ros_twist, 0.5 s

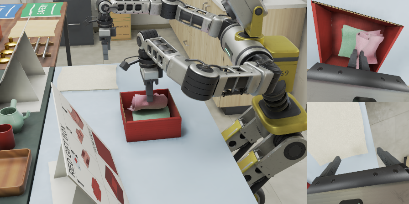R 572 -339 83, 0 0 -100, -4 -100 0, 110. L 408 133 97, -1 0 -100, 10 -100 0, 8. Base. Camera 467 1355 739, -5 -88 -48, -100 6 -1

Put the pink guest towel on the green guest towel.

right_twist: {linear: {x: 0.000, y: 0.000, z: 0.000}, angular: {x: 0.00, y: 0.00, z: 0.00}}
right_gripper: {position: 0.110}
left_twist: {linear: {x: -0.005, y: 0.047, z: -0.029}, angular: {x: 0.00, y: 0.00, z: 0.00}}
left_gripper: {position: 0.007}
cmd_vel: {linear: {x: 0.000, y: 0.000}, angular: {z: 0.000}}
